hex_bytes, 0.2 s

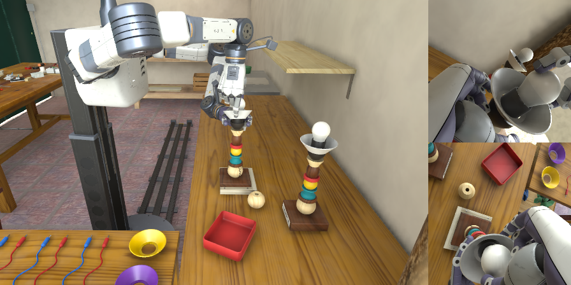R 83 288 847, 14 87 48, -25 50 -83, 38, tips 15 12 123, 13 85 125, 6 44 66, -10 42 58, -22 41 53. L 80 354 854, -9 1 -100, -100 0 9, 39, tips 15 -10 124, 15 -84 126, 6 -43 74, -10 -40 66, -22 -39 59. Base. Camera 588, 0 45 89, 100 -1 0

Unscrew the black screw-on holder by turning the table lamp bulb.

7BC7D8817800800800CA18048F97E381370F7E78018027C98028087D28058097DB8018087A680081B803C288007A6800800866800800800800800800800800800800800800800
